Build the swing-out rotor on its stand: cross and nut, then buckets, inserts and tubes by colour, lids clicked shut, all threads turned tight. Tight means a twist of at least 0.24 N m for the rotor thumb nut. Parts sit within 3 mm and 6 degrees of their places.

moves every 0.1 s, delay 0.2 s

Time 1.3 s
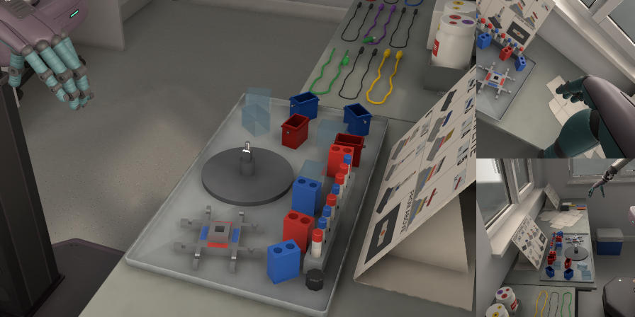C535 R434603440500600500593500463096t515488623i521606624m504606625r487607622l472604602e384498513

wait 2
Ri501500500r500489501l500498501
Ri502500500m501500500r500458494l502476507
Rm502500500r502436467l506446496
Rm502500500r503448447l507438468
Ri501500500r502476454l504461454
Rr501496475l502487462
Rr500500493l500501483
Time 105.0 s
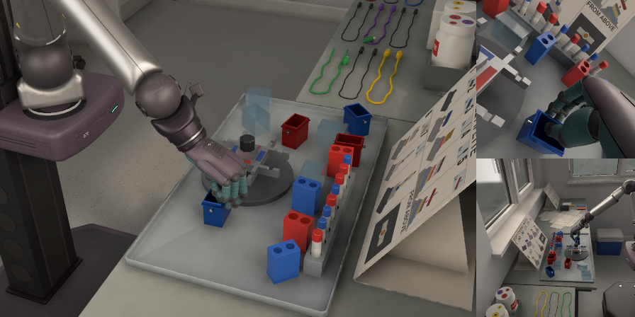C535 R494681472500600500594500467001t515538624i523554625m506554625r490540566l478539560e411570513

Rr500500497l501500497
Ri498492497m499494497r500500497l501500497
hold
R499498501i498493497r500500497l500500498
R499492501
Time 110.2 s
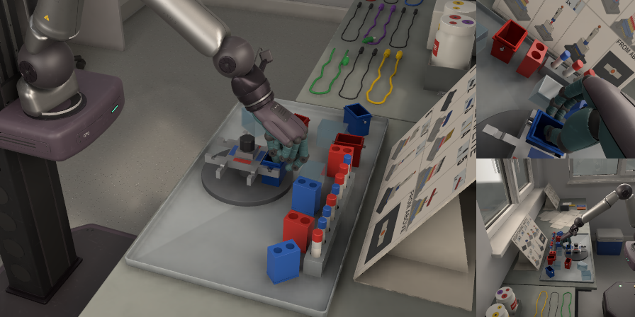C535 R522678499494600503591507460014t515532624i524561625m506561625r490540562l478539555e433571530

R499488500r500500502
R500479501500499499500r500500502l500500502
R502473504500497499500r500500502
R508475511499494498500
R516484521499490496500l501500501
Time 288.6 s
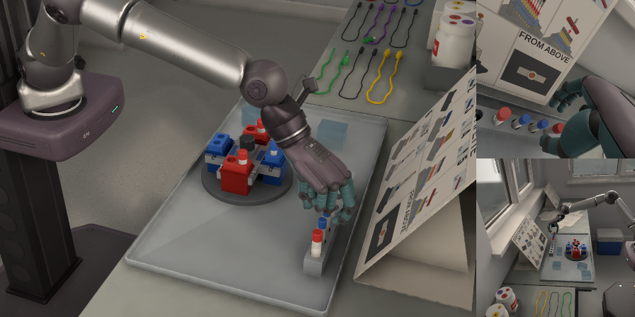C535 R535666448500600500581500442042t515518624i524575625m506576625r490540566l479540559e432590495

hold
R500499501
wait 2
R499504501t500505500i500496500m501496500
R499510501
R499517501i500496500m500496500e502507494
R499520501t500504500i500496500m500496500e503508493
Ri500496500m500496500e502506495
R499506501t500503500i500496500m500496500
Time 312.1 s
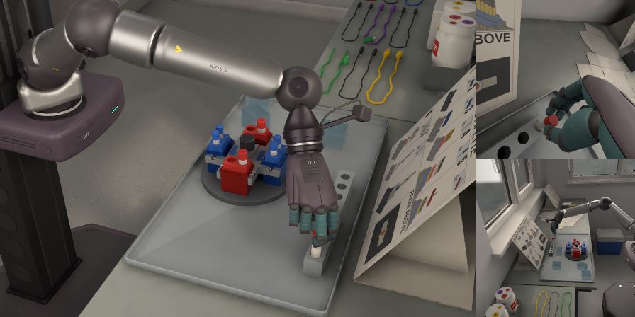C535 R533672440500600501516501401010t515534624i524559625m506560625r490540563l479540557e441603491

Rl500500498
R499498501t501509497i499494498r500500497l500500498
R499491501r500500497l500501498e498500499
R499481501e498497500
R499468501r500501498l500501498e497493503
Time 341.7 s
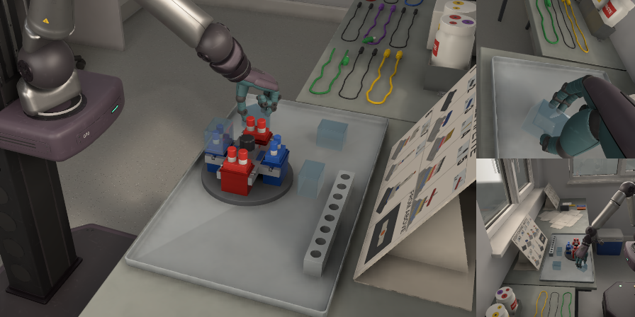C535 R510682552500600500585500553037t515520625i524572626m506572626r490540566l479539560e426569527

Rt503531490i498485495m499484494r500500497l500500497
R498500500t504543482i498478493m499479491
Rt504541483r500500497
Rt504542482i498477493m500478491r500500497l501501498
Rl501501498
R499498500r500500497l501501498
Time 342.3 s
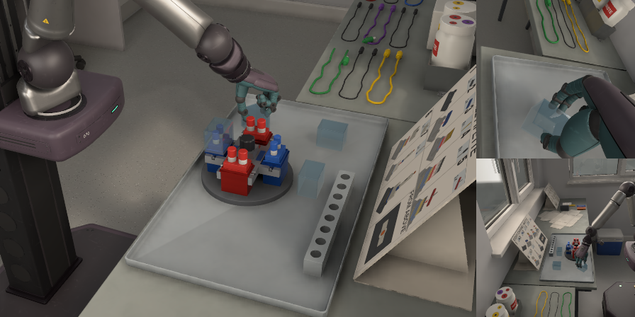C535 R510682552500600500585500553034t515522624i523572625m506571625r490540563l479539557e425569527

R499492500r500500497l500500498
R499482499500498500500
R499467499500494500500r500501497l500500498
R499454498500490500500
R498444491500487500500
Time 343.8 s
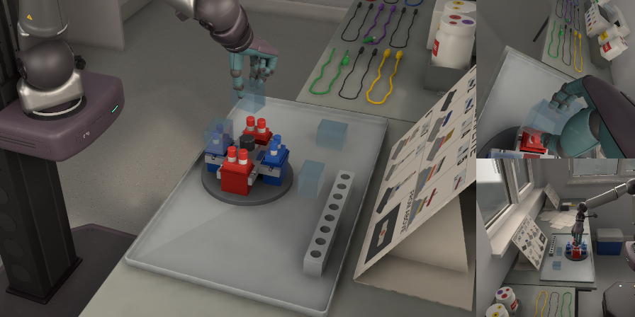C535 R504650520500600500555500584034t515522624i524571625m507571625r490542556l478541551e416568523

R489491440500485500500
R491501450500488500500
R493512462500492501500
R495519477
R497521488500498500500
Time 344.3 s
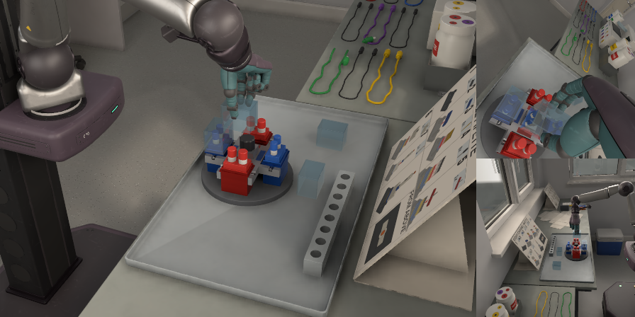C535 R500647496501600500536500593034t515522624i524571625m507571625r490542556l478541551e420574510

R498515496
hold
hold
hold
R500499501
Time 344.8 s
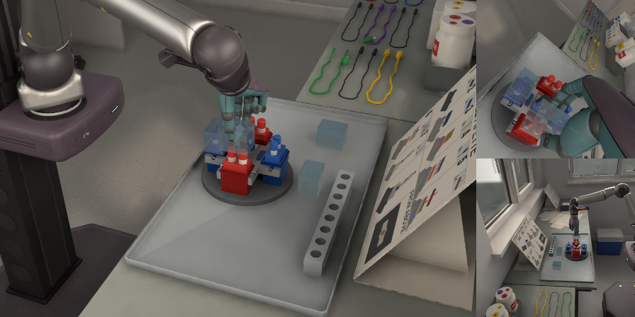C535 R499653491500600500534499594034t515522624i524571625m507571625r490542556l478541551e421576507

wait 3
R499499501
hold
R499499501t505541483m498478492r500501500
hold
hold
R500504502499500501500
R500509502
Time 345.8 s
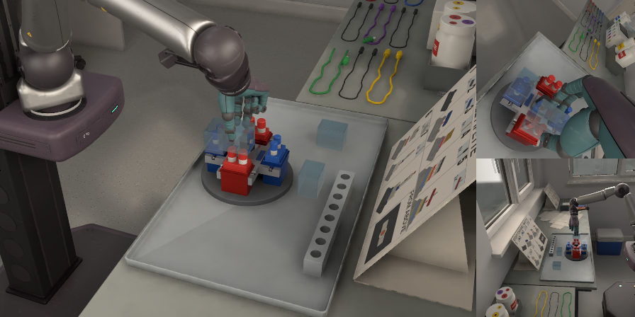C535 R499653492500600500534500594034t516522624i523571625m506571625r490543556l478541551e421576507

R500519502
R499525501t504540484i498478494m500479492
R499526501
R499523501
R499518500t503539485i498479494m498480492
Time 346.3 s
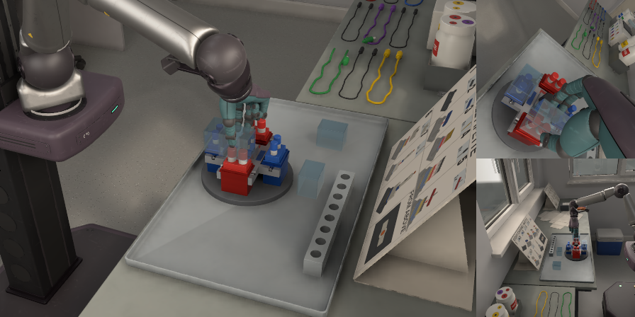C535 R500660492499600500534501594034t516522624i523571625m506571625r490543556l478541551e423578505

R498515500t503537486i498480494
R498514499t503536486m499481493
R498513499t503536487i498481494
R498512499
Rt503539485i498479494m499480492
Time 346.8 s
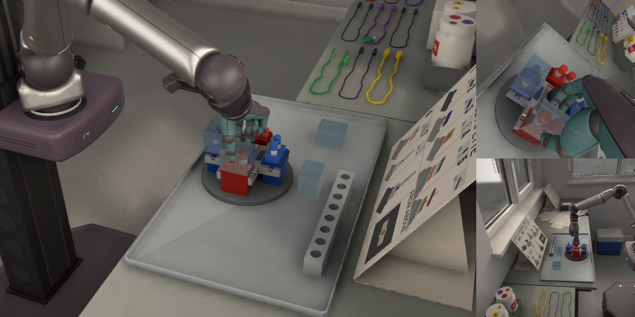C535 R500666492500600500534501594034t516521624i524571625m506571625r490543556l478541551e423579504

Rt504542483i497478494m499479492
Rt504543482i497478493
hold
Ri498477493
R498508500
R498503500
R499499500
R499495500
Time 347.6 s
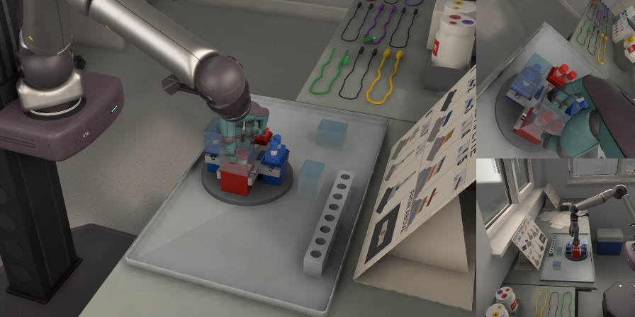C535 R500666492500600499534501594034t516521624i523571625m506570625r490543556l478541551e423579504

R499493501
R499493501
R499494501
Rt504541483i498478493
hold
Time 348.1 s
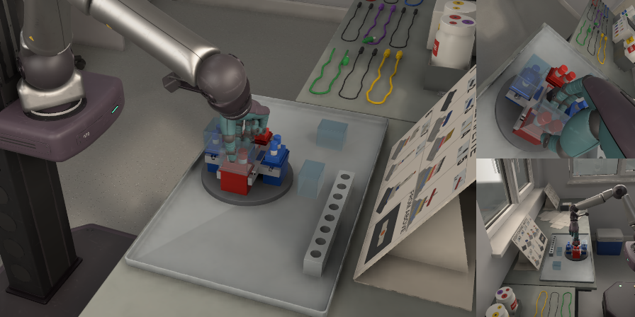C535 R499665492499600499534501594034t516521624i523571625m506571625r490543556l478541551e423579504

hold
R499502500t502522495i498489498m499489497
R499505500t500501500i499500500m500499500
Rt500498500i500502500m500502500
Rt500496500i500504500m500504500
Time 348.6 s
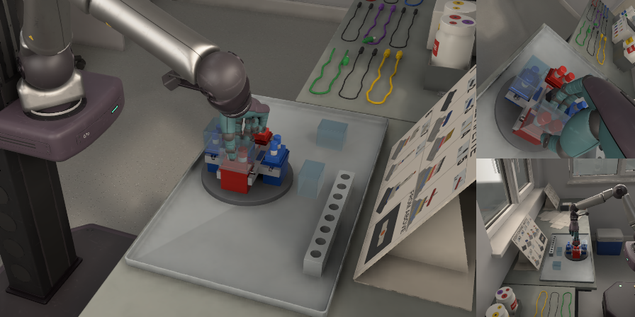C535 R500665492500600499534501594035t516521624i524571625m506571625r490543556l478541551e423579504

Rt500491500i500510500m500510500r500499502l500499501
R499499501t500479499i500522499m500523499r500500504l500498505
R499492501t500479500i500522500m500522500r500499505l500499504
R500483501i500515500r500497505l500499503
R504473502t500495500i500509500m500507500r500497504l501499504
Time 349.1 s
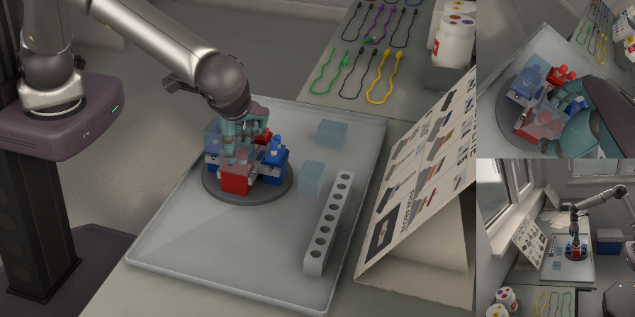C535 R499666492499600499534501594067t515505624i524587626m506588625r490543559l478540553e423579504

R510470502m500502500r500498503l501499504
R523478503i500500499r500500502l501500504
R537491504i500499500r500500502
R551504506501501500500m500499500
R559511507
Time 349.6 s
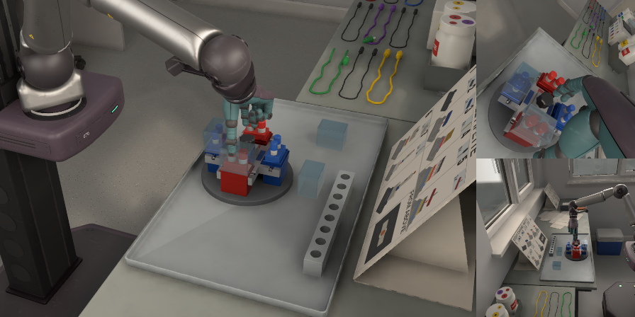C535 R504656493500600499534501594086t515496624i524597625m506598625r490540564l479539559e426579505

R562516508500502499500
R561521508
R551529507
R538537505500501500500
R522537503
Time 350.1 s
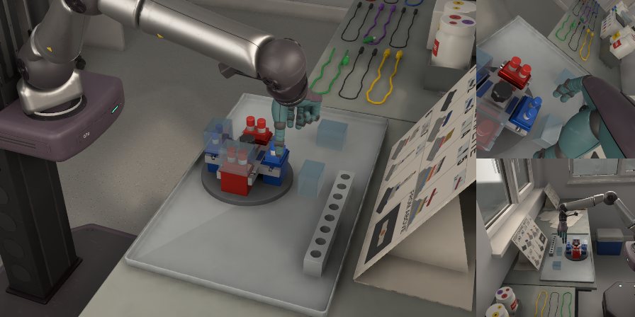C535 R528662495500600500535500594086t515496624i524597626m506597625r490540565l479539560e445594501

R510530501
R503518500
hold
hold
hold
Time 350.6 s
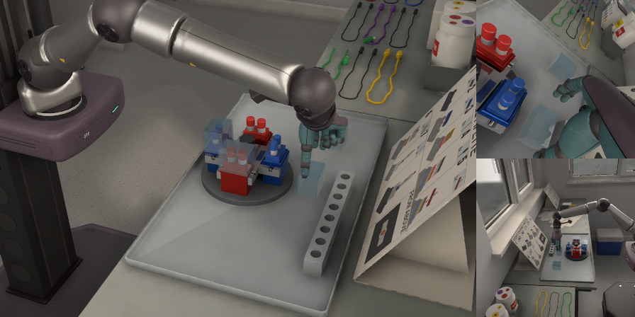C535 R536674496499600500536500593086t515496624i524597626m506597625r490540565l479539560e451601500

hold
R499506500500500499500t500506500i500495500m500494500
R499513500t500512500i500489500m500488500
R498521500t500512500i500489500m500488500
R499524500t499511500i500489500m500488500
Rt499511500i500489500m500488500
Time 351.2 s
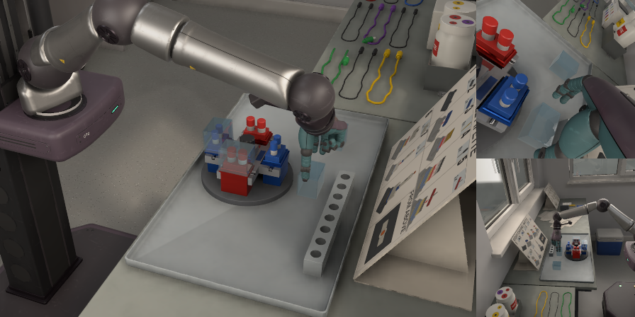C535 R536677496500600500536500593070t516504624i524590626m506589625r490540565l479539560e451602499

R499507500t500511500i500489500m500490500
Rt501507500i500498500m500497500
Rt502525496i499492499m499490497r500501498l500500498
Rt503541489i498483497m499482494r500500497
Rt504545486i498479496m499479493l501500497
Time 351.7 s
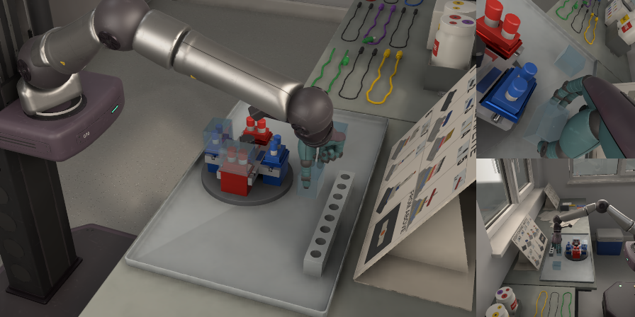C535 R536682496500600500536500593055t515511625i524581626m506581626r490540565l479539560e451604498

Rt504546485i498476495m500475492r500500497
Rr500500497l501501497
hold
R499499501r500500497l500500498
R499492501l500500498
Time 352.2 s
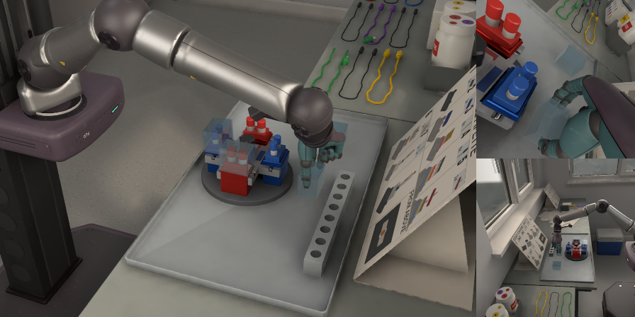C535 R536682496500600500536500593052t515513625i524581626m507581625r490540561l479540555e451604498

R499482500
R499466500r500501498l500501498
R498452500
R495443502500499500500
R489440503r499501499l500501499
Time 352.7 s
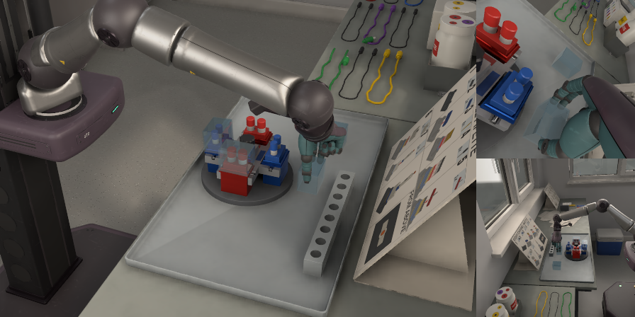C535 R536676496500600500536500593052t515513625i524581626m507581625r491540558l479540553e450601500

R476447507
R463457510500499500500
R457470512t504545485r500502499
R459481512
R470494508
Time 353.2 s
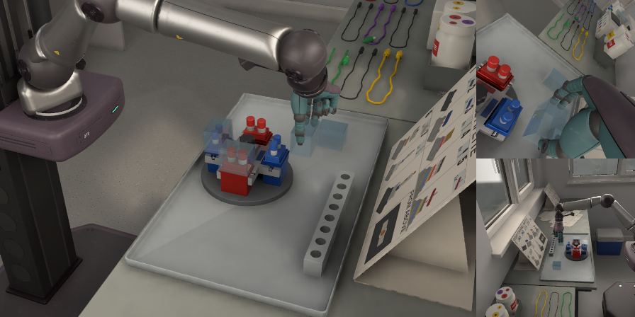C535 R528655498500600500535500594052t515513625i524581626m507581625r490541557l478542552e439588504

R481503505
R490506503500499501500
hold
hold
R499500500
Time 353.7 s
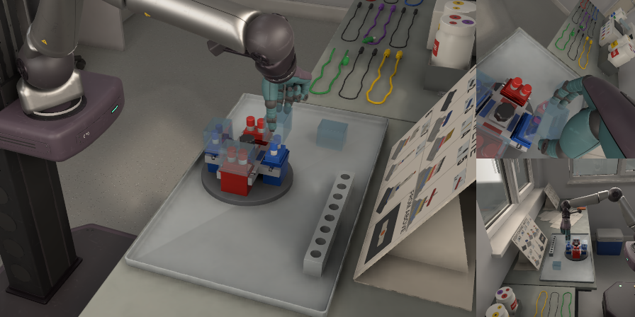C535 R519653501500600500534500594052t515513625i524581626m507581625r490543556l478542551e433582506

hold
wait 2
R499504501
R499509501500499499500
R499518501
R499523500
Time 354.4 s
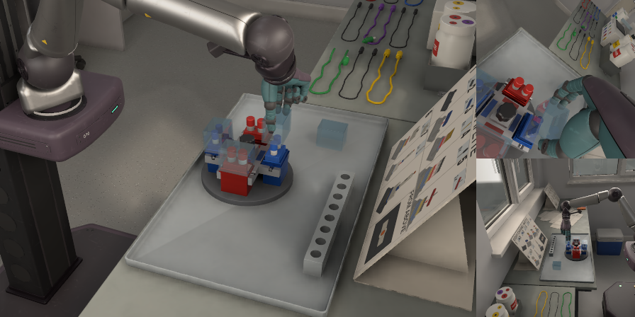C535 R518654501500600500534500594052t515513625i524581626m507581625r490543556l478542551e433583506

R499524500
R499521500
R499517500
R500513500
R499512500
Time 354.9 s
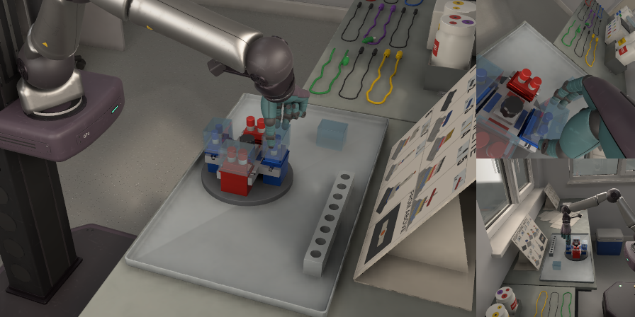C535 R519663501500600500533500594052t515513625i524581626m507581625r490543556l478542551e434585503

R498512500
R498513500
R497515499
R498515499
hold
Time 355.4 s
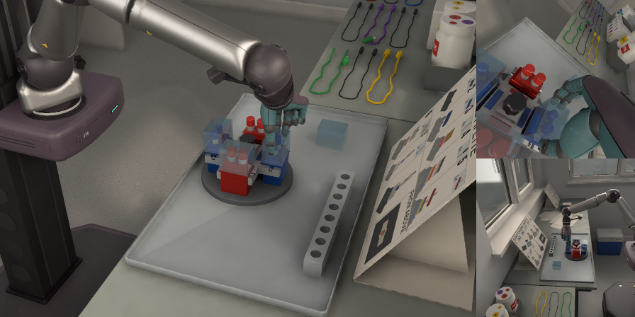C535 R518666501501600500533500594052t515513624i524580625m507580625r490543556l478542551e435585503

R498514498
hold
hold
hold
hold
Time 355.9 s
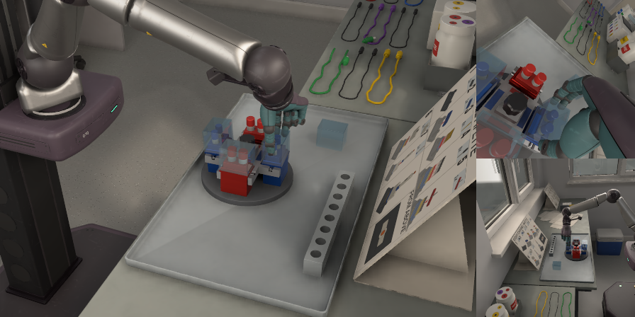C535 R518666501501600500533500594052t515513624i524580625m507580624r490543556l478542551e435586503

R499508499
R499503499
R500498499
R500494499
R499493499
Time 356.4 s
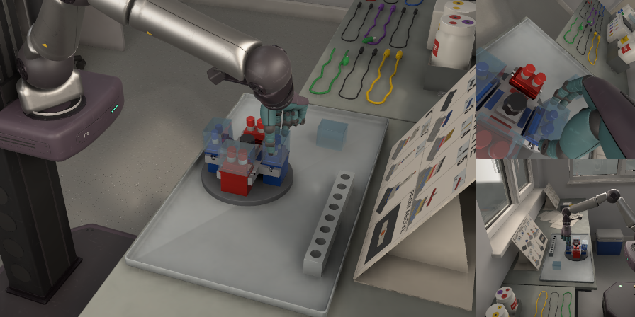C535 R519666501501600500533500594052t515513624i524580625m507580625r490543556l478542551e435586503

hold
hold
hold
hold
hold
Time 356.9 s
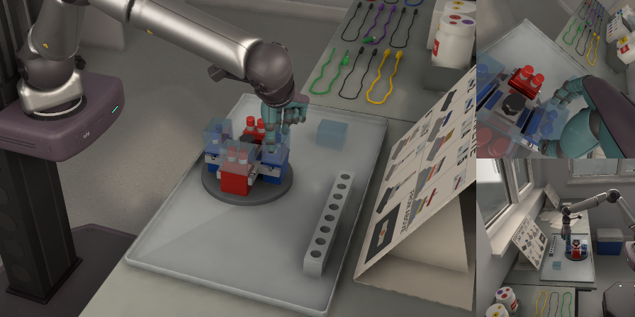C535 R519665501500600500533500594052t515513624i524580625m507580625r490543556l478542551e435585503

Rm499477493l500500499
hold
hold
hold
hold
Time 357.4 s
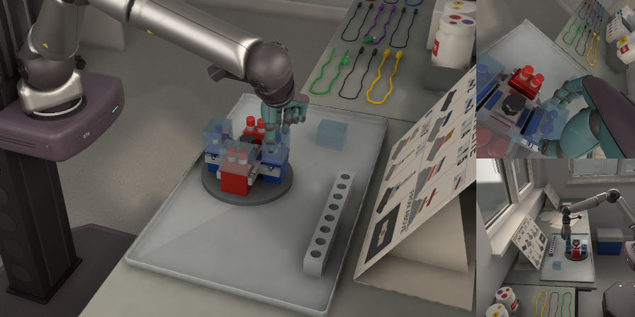C535 R519665501501600500533500594052t515513624i524580625m507580625r490543556l478542551e435585503

hold
hold
hold
hold
hold
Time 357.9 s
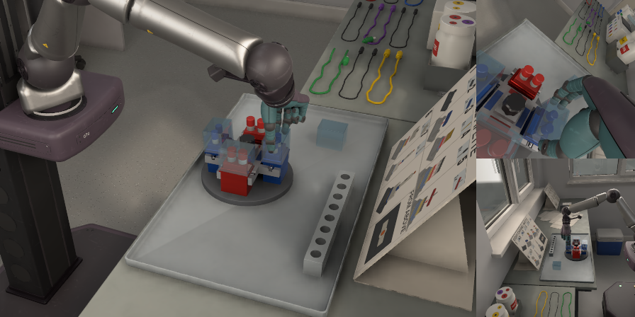C535 R519665501501600500533500594052t515513624i524580625m507580625r490543556l478542551e435585503

hold
hold
R500502501500501501500t503536491i499483497m499482495
R500505501t501512499i500494500m500494499
Rt500499500i500501500m500501500
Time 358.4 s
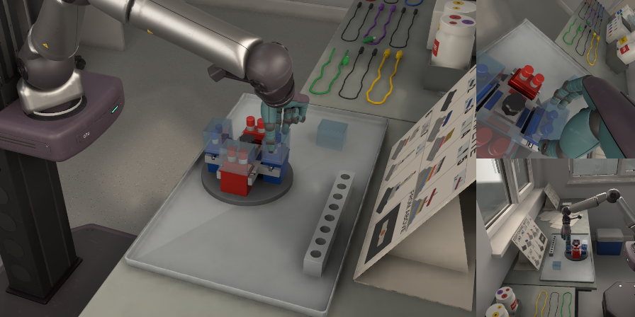C535 R519665501500600500533500594052t515512624i524580625m507580625r490543556l478542551e435585503

Rt500497500i500503500m500503500
Rt500496500i499505500m500505500
R499499500t500490499i499511500m500511500r500498504l500499504
R499492500t500493499i500508500m500508500r500499504l500499503
R500483501t500497500i500502500m499502500r500498507l501498506
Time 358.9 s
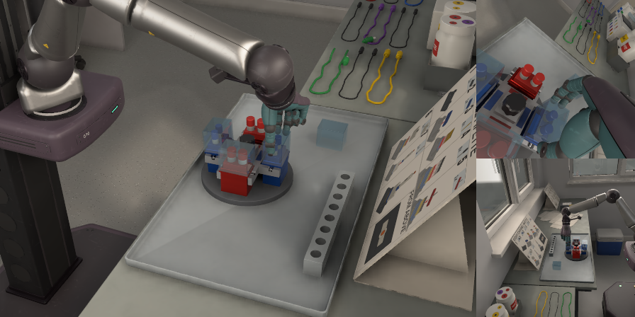C535 R519666501500600500534500594064t515507624i523586626m507586625r490543556l478541551e435586503

R502474504t500502500r500500504l501499503
R506470508r500500504
R515478517500501500500t500502500r500500502l500500502
R524490527r500500502
R533503537500502500500
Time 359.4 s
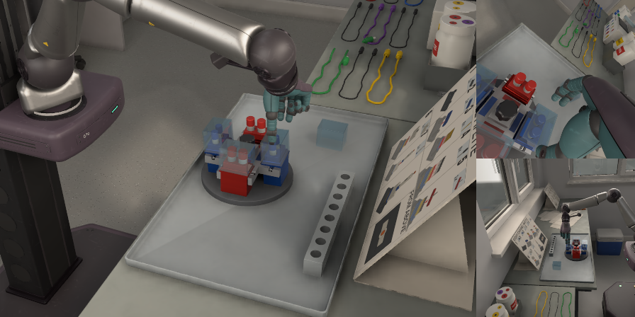C535 R521657503500600500534500594069t515505624i523589626m506588625r490541564l478540557e435584505

R539510543r500500502l500500502
R542513547r500499501
R543515549500502499500r500499501l501500501
R543515549
R541517547500502499500
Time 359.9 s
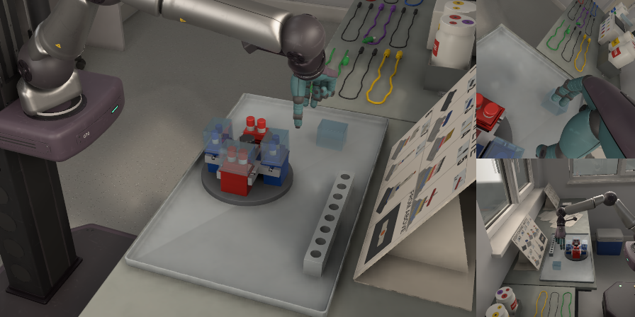C535 R537661520499600500536500593068t515505624i523589626m506588625r490541566l478539559e447589510

R535523540
R527529531
R517530519500501499500
R508525509
R502516503
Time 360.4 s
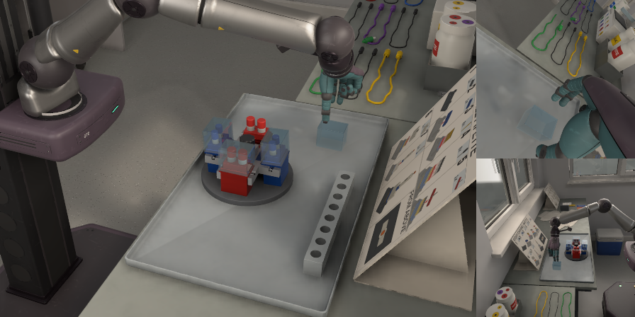C535 R551671535499600500538500593068t515505624i523589626m506588625r490540566l479539559e459597515

hold
hold
hold
hold
hold
hold
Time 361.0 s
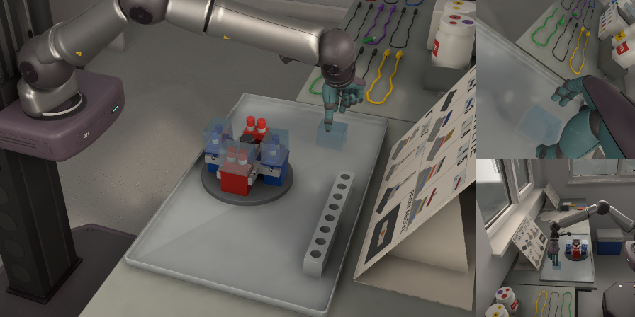C535 R552675536500600500538500592068t515505624i523589626m506588625r490540566l479539559e460599515

R498499499
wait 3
R499506500t500507500i500495500m500494500
R499513500t500513500i500489500m500488500
R499521500t500513500i500489500m500488500
R499524499t500511500i500489500m500488500e507509500
Rt500510500i500488500m500489500
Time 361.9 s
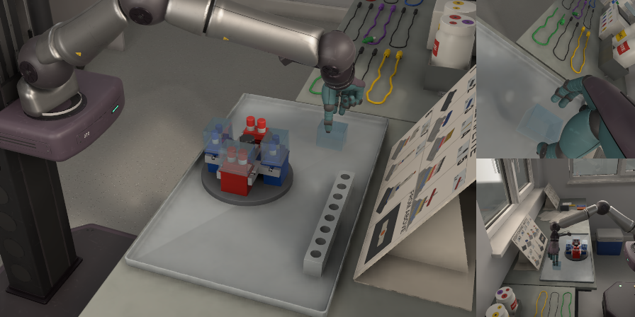C535 R552677536500600500538500592053t515513624i523581626m506580625r490540566l479539559e460600514

R499507500t500509500i500494500m500495500
Rt500498500i500499500m500499500
Rt501515497i499493498m500493497r500500499l500500499
Rt503531490i498484495m499484494r500500497l500500497
Rt505543483i498478493m499479492
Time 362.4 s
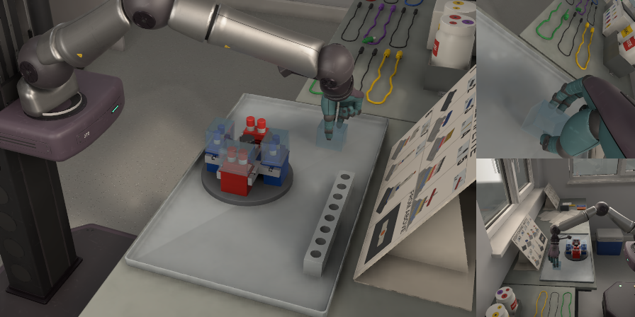C535 R552682536500600500538500592039t515519625i524573626m506573626r490540566l479539559e461601515

Rr500500497
R499498499t505543482i498477493m500478491r500500497l501501498
R499492500l501501498
R498483499r500500497l501501498
R495468498500499500500r500500497l500500498
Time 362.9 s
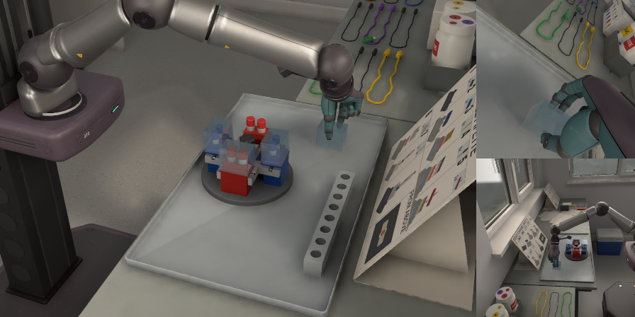C535 R552682536500600500538500592034t515522624i524571625m507571625r490540561l479540556e461601515

R489456496
R478450492t505542482r500501497l500500498
R466451487500499500500
R455458483
R448465480501498500500t505541483i497478493m498478492r499501499l500501499
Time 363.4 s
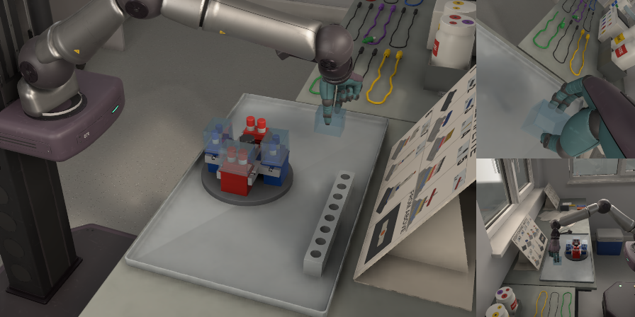C535 R548668534500600500537500593034t515522624i524571625m508571625r490541558l479541553e454592515

R444470478
R442473477
R443475478500498501500m499479492r500502499
R445478479t504540484i498478494
R453485483
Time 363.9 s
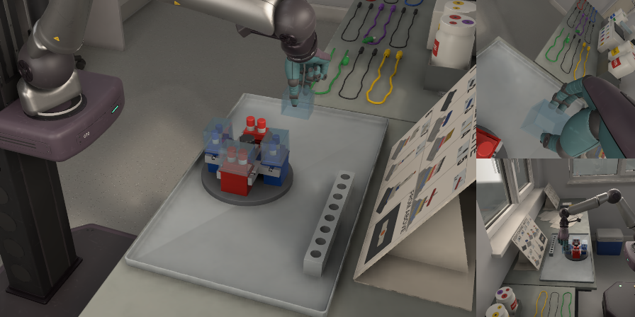C535 R526654526501600500536499593034t516522624i523571625m507571625r490542556l478542551e434578514

R463494486
R476505491t504538485i497479494m498480492
R486512495t504537486i497480494m498481493
R494511498t504536486i498481494
Rt503535487m499482493
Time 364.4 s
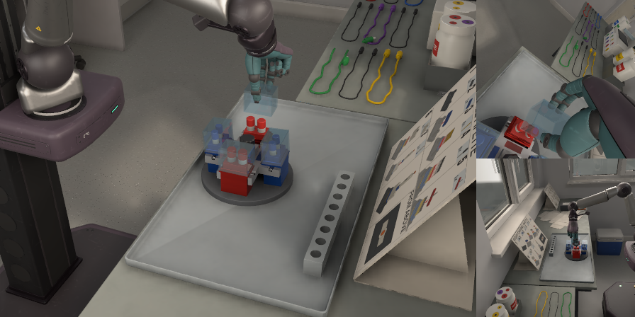C535 R510651520500600500534500594035t516522624i524571626m507571625r490543556l478542551e424573516

hold
Rt504537486
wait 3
R499503501499499499500
R499508502499499498500
R499516502499499498500
